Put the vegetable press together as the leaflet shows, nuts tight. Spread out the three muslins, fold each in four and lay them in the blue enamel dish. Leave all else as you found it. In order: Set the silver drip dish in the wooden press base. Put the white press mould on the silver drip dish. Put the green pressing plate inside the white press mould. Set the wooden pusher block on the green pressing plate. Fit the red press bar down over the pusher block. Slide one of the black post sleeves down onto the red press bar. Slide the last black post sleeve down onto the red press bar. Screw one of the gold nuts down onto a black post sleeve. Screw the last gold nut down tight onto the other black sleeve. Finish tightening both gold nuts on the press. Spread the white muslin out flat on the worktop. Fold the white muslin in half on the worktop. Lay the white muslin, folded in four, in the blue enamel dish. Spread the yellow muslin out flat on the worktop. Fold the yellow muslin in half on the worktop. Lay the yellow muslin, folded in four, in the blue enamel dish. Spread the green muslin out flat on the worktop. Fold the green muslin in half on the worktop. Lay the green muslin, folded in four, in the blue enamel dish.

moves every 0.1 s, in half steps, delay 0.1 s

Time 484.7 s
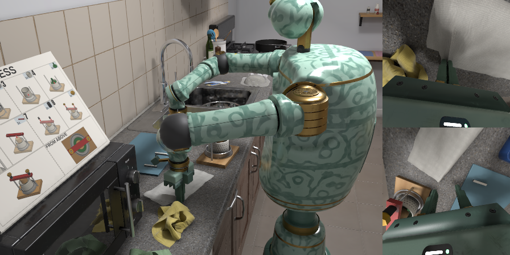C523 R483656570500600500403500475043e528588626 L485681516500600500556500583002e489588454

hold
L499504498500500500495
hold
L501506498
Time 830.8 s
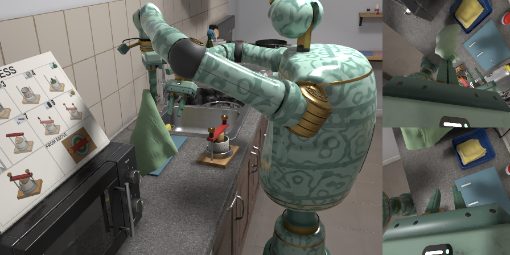C523 R479623569471582450411496545029e548581646 L467586526500600500474500597002e497546462

R506490469482526509500 L486498502500482500500
R506492469482526509497 L484498500500480500500
R505492470482526509500 L485498500502482499500
R502494468482526511500 L490498501501484502500
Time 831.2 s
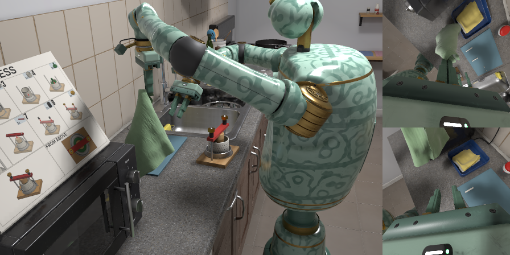C523 R480621562456572447422498562026e551583648 L464586526500600500460500592002e498545464

R500494469482526511500 L492498500501488502500
R498496468485526512500
R493496467488526516500
R491496465488526518500
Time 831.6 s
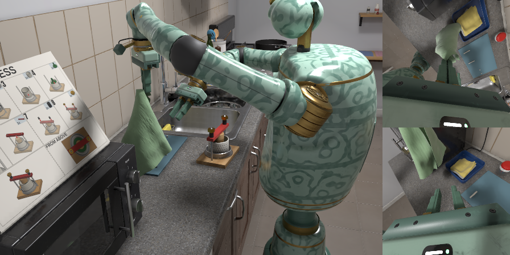C523 R480620555438560450437499577026e549589646 L463586526499600500454500589002e498545465

R488494464489526520500
R488496464489526520500e464542464
R488496464488526518500e463548460
R490496470489522515500e469546461
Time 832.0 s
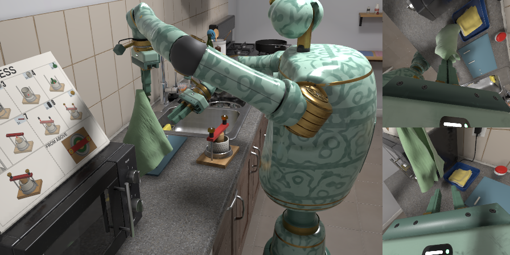C523 R478619548424548457450499587026e544595641 L463586526499600500454500589002e498545464

R494496477492516510500
R496498486496508507500
hold
R502500499500500500500
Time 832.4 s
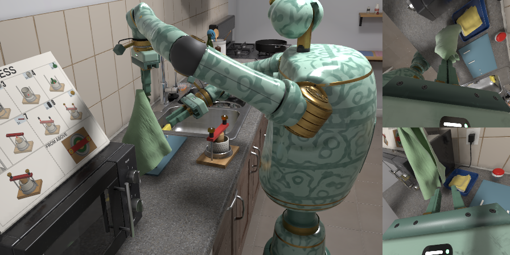C523 R476619543417540463459500591026e539603635 L463586526499600500454499589002e498545465

hold
hold
hold
hold
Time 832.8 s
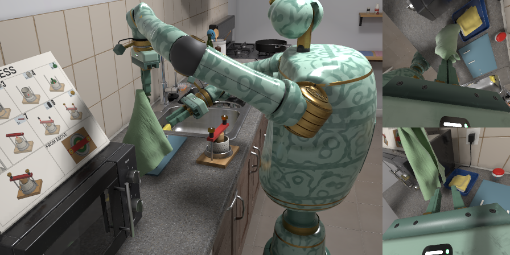C523 R476619543417541463459500591026e539603635 L463586526499600500454499589002e498545464

hold
hold
hold
R497502497501502502497
R494504493499506502497
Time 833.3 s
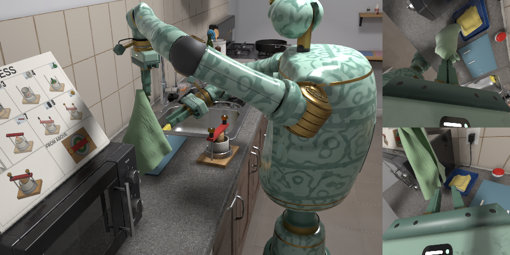C523 R476619544417541463459500591024e539603635 L463586526499600500454499589002e498545464

R491508488499510504500
R488508485500512506500 L502498499499500498500
R485510483500512506500
R486508485498512507500
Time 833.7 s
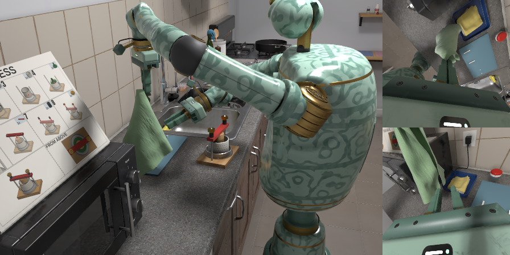C523 R474621541413538468466500594023e536607630 L463586526500600500454500589002e498545465

R484508488498514507500 L500500500
R482508488498514509500
R480508489498514509500
R481508491498514507500
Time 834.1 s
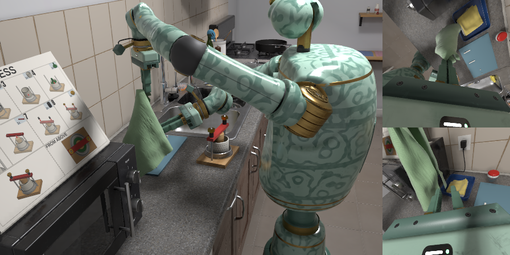C523 R470622538408532477475500597023e534613623 L463586526500600500454500589002e498545465

R481508491500512506500e488514470
R481508491499510504500
R478508493
R476506496501504502500
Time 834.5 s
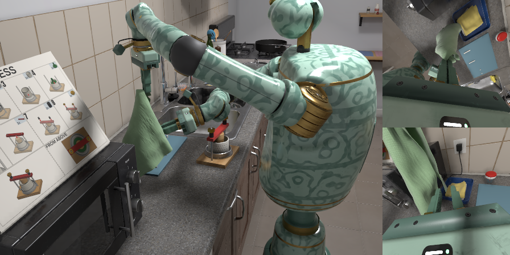C523 R466624536406529484483500599023e531617616 L463586526500600500454500589002e498545465

R477506498501504502500
R479506499501504502500
R482504501
R487502499500502500500
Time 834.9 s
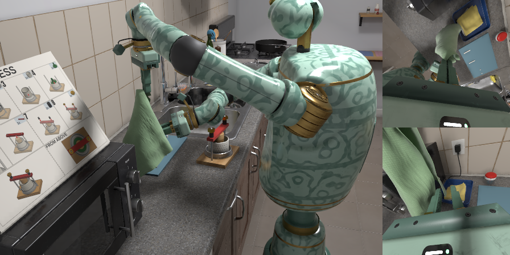C523 R460626536405528487486500599023e530617613 L463586526500600500454500589002e498545465

R494500500
hold
hold
R502498499500500500477
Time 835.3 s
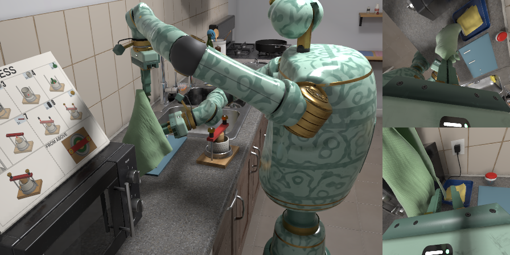C523 R459626536405528488487500599023e530617613 L463586526500600500454500589002e498545465

hold
hold
hold
hold
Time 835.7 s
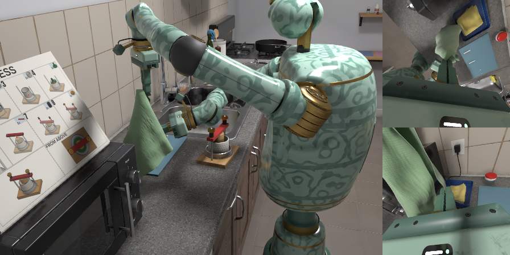C523 R459626536405528488487500599002e530617613 L463586526500600500454500589002e498545465

hold
hold
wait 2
R503500503500496500500 L500500500500506500500
R503498505501492498500 L499500498500512500500
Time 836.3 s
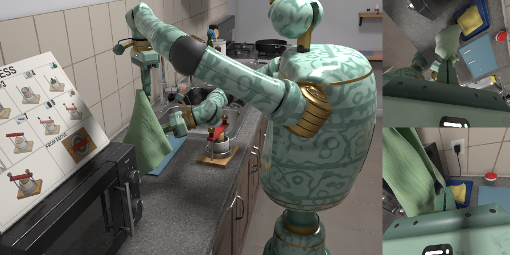C523 R459626536405528488487500599002e530617613 L463586526500600500454500589002e498545465

R504496507500486494500e502472531 L499502498500520500500
R506496509502484493500e504464538 L499502498500528500500
R507498511502482491500 L500502500500530500500
R507496511502480491500 L500504500500530500500
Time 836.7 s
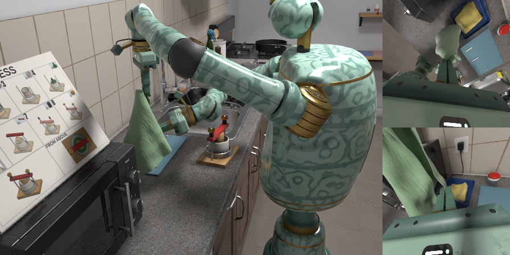C523 R460626537407531480479499598002e530613618 L462587526500600500468500595002e497547465

R507496511502480493500 L499504498500530500500
R509496510502480493500 L499504498500530500500
R509496510502482491500 L499504498500530500500
R507496513502482491500 L499504498500530500500
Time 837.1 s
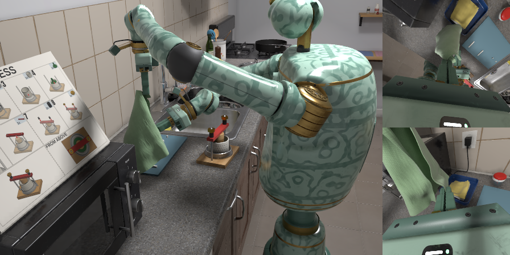C523 R461625539413537467465499594002e533606626 L462587526500600500489500599002e496549464

R507496513502480491500 L499504498498530501500
R509494510504480491500 L498506499498532501500
R509494510504482491500 L498506499501532502500
R507496513506482490500 L499506498500530500500
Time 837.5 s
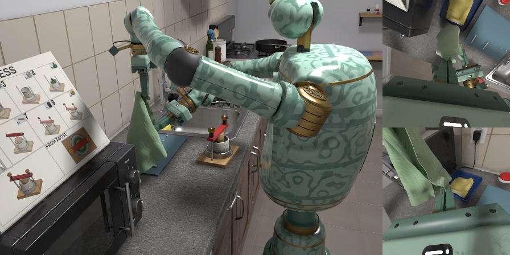C523 R463625542421543457452500588002e535599633 L461589526500600500512500599002e495552464

R507498513508484490500e506448517 L499506496500530500500e492522500
R507498513510484489500 L499504498500530500500
R507496513510484489500 L499506498500530500500
R509496512510484489500 L499506496500530500500
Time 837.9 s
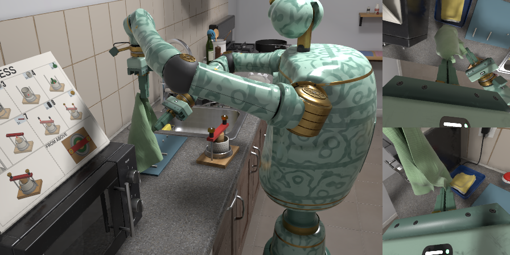C523 R464624545431552450441499580002e537586637 L461590525500600500537500593002e493557464

R510496514508484490500 L499506498500530500500
R510496514508484490500 L499506498500530500500
R510494514510484489500 L499508498500530500500
R507494513510484489500 L499508496498530501500
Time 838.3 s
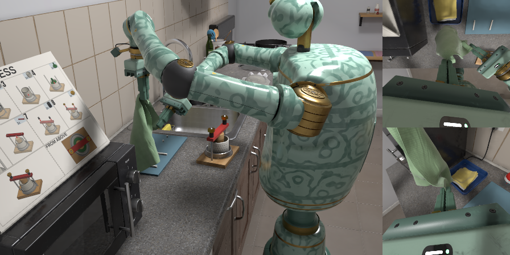C523 R466624548441560446432499573002e538576638 L460592525500600501557499582002e492560463

R507494513508484490500 L499508496498532501500
R510494514510486489500 L499510498500530500500
R510494516512488491500 L498510501500530500500
R510494516517492494500 L498510499500530500500
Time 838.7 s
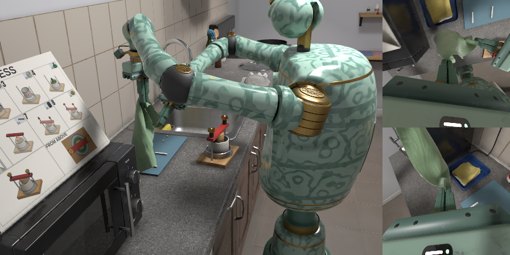C523 R468622551452568445424500565002e539569637 L460594524500600501574500568002e491563464

R511496518519496495500 L498510499500530500500
R509494518519496495500 L498510499499530502500e498508501
R509494518519496493500e499470490 L498514501497530505500e498506499
R509492520521498493500 L497514503498530507500e499508496
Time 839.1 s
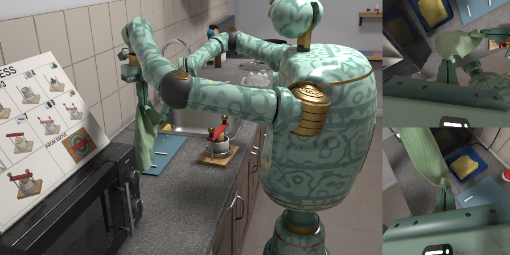C523 R469622555456575451422495562002e539566637 L459596524500600500586500552002e490565464

R509490520521498494500 L495516505498530509500e496516499
R511492518521498494500 L493522506498530509500e495526503
R509492518519498495500 L492524508498528509500
R507494519519498495500 L492524510498528509500
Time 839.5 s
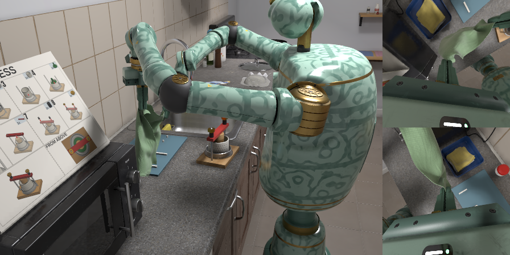C523 R471620559460584463421489560002e539559634 L458600525494600499595506531002e490569464

R507492519519498495500 L492524510498528509500
R508492516521498494500 L492524508496530509500
R506492515521498494500 L494522508497530511500
R504492515519500495500 L494522508499528511500
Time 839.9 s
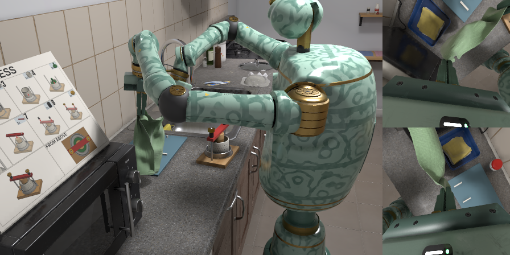C523 R472619563464590475419484557002e539554631 L456605527487599500599513510002e489576465

R504494515519500495500 L492522508500528508500
R504492515522500496500 L492524508502530508500
R506492515521500494500 L494522508502530508500e502550501
R504492514519500495500 L493522506502528508500
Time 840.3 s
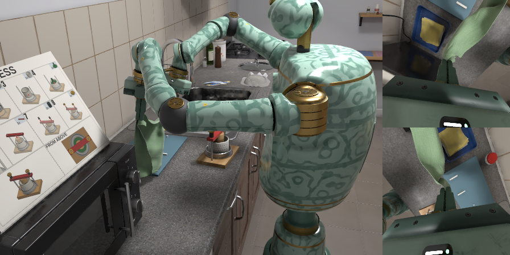C523 R473617567468594490419477553002e537548626 L454611529480598504597520486002e489586465

R504492514520500497500 L494522508503528510500
R504494515522502496500 L494522508503530510500
R504492514521502494500 L494520508502530508500
R501492512519500495500 L493520506502528508500
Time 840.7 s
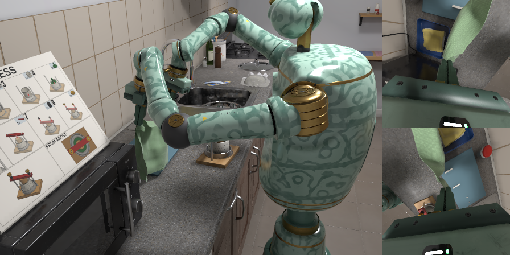C523 R474616570470595503418473551002e536545622 L453615531476597510592526469002e490594465

R501492510516500498500 L495518505502522508500
R502496508512500499500 L497512505502516506500
L499506502
R501498502502500499500 L500502500500504500500
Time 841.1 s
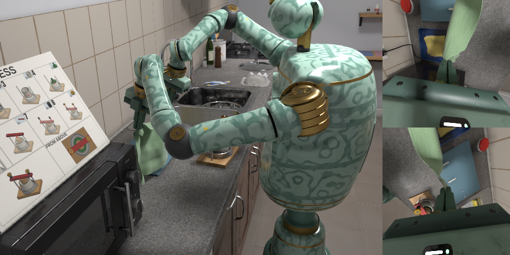C523 R474615572473595514418469547002e535542617 L451619532474595515584530454002e491601466

hold
hold
L502498499
hold
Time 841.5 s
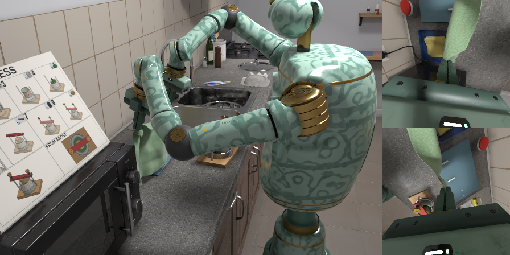C523 R474615572473595515418469547002e535541617 L451620532474595516583530453002e491601466

hold
hold
hold
hold
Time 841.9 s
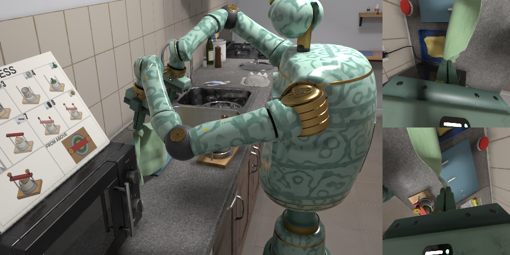C523 R474615572473595515418469547002e535542617 L451619532474595516583530453002e491601465

hold
hold
hold
hold
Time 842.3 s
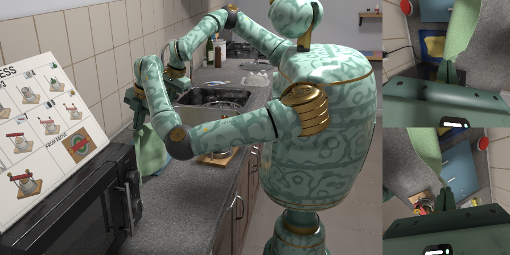C523 R474615572473595515418469547002e535542617 L451619532474595516583530453002e491601465

hold
hold
hold
R502498499
R502498501
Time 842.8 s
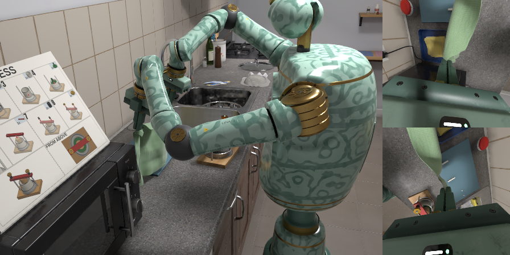C523 R474615572473595515418469547002e535542617 L451619532474595516583530453002e491601465

R505500505
R506500509
R506498509
R506498509
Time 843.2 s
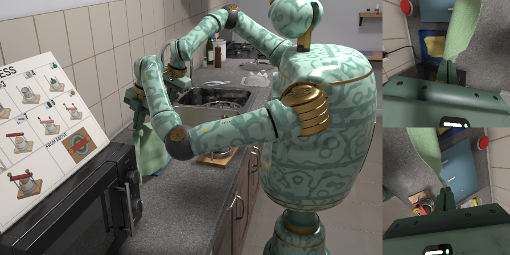C523 R474615574473595515418469547002e536541618 L451619532474595516583530453002e491601465

R508500508
R507500511
R507498511
R506498509
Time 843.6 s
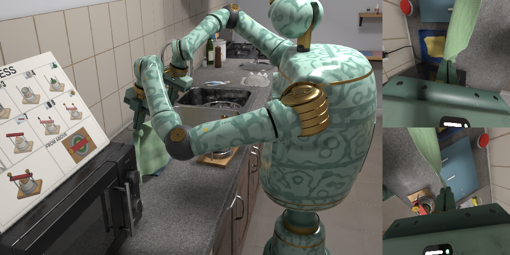C523 R476615575473595515418469547002e537541620 L451619532474595516583530453002e491601465

R508500508
R506500509
R507498511
R507498511
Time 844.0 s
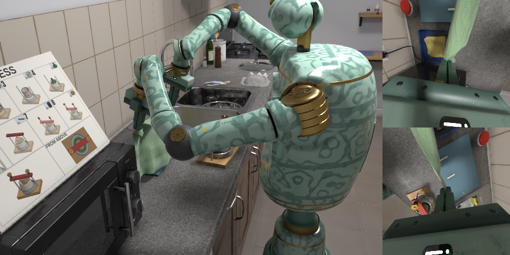C523 R477615577473595515418469547002e538542621 L451619532474595516583530453002e491601465

R506498509
R506498509
R506498509
R507500511
